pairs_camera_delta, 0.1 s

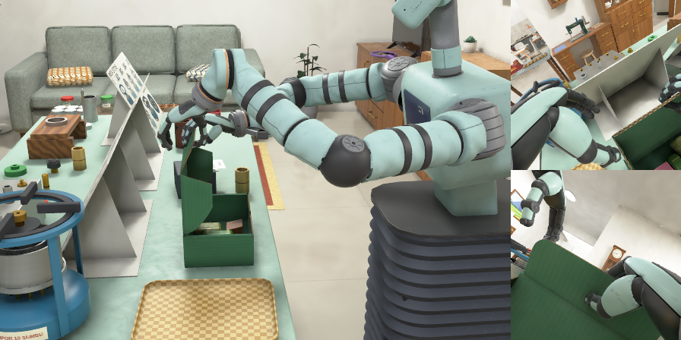R -150 -58 1390, -66 74 -17, -68 -67 -30, 0, tips 14 38 102, 15 47 104, 2 45 105. L -145 -59 1267, 2 76 65, 100 -6 4, 55, tips 12 -5 104, 18 -73 105, 4 -74 106. Base. Camera 1468, 0 -94 -35

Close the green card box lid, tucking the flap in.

R: position x=+1 y=+12 z=+4 rotation rx=-0.4 ry=-3.3 rz=+8.9 thumb thumb_x=+3 thumb_y=+22 thumb_z=-13 index index_x=+2 index_y=-17 index_z=-8 middle middle_x=+2 middle_y=-10 middle_z=-5 | L: position x=-11 y=-6 z=+27 rotation rx=-5.3 ry=+2.1 rz=-4.1 grip=+1 thumb thumb_x=+0 thumb_y=+0 thumb_z=+0 index index_x=+0 index_y=+0 index_z=+0 middle middle_x=+0 middle_y=+0 middle_z=+0 | base forward=+0 left=+0 turn_left=+0.0
